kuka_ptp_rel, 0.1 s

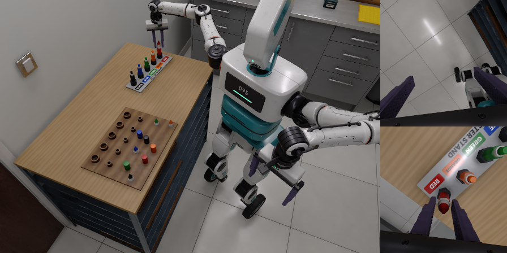R joints 76 125 -89 60 -78 86 57, -4 -783 104, 0 1 -100, 84 -54 -1, 34. L joints -17 130 35 103 130 -93 32, 388 327 308, 0 0 -100, 0 -100 0, 128. Torso joints 382. Base. Camera 865 448 1129, -43 -46 -78, -74 67 1

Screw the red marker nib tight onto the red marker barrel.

R: PTP_REL {A1 1.11, A2 0.01, A3 0.19, A4 0.19, A5 -1.24, A6 0.58, A7 -11.70}
